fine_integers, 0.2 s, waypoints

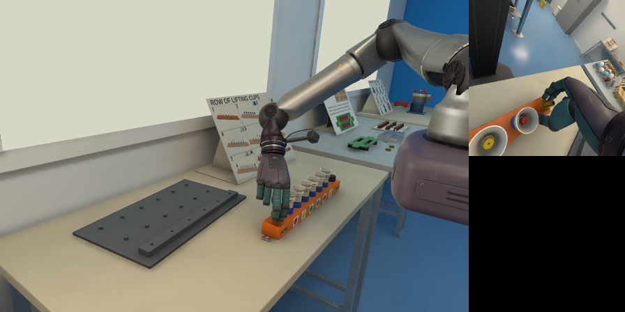R 398 -16 58, 0 0 -100, -56 83 0, 31, tips 15 24 124, 24 70 125, 6 71 125, -10 40 64, -21 40 58. Base. Camera 96 671 418, 51 -81 -29, -84 -55 6
39751,-1593,5790,-9123,30014,43,3126,1463,2417,12369,2367,7034,12503,576,7053,12516,-957,4006,6381,-2141,4038,5769,0,0,0

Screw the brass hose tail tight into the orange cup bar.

39843,-1427,5830,-17539,26057,20,3171,1425,2450,12374,2365,7059,12502,570,7011,12513,-959,4011,6518,-2142,3938,5838,0,-7,0
